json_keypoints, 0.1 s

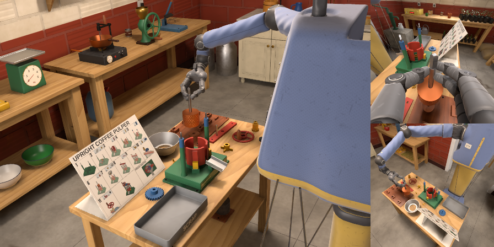R 760 -457 252, -15 88 -46, 99 17 0, 7, tips 0 -16 176, 15 13 178, -15 14 177. Base. Camera -177 1094 1057, 47 -75 -47, -86 -50 -6
{"arm": {"points": [778.3, -561.6, 307.7, 746.9, -458.9, 252.5, 773.9, -454.3, 252.4], "thumb": [0.0, -16.1, 175.6], "index": [15.2, 13.4, 177.6], "middle": [-15.2, 14.1, 177.3]}, "base": [0.0, 0.0, 0.000]}

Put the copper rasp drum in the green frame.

{"arm": {"points": [775.2, -513.9, 335.6, 747.4, -410.4, 280.7, 767.1, -407.1, 280.6], "thumb": [0.0, 7.7, 163.6], "index": [15.2, -4.5, 169.5], "middle": [-15.2, -4.2, 169.6]}}
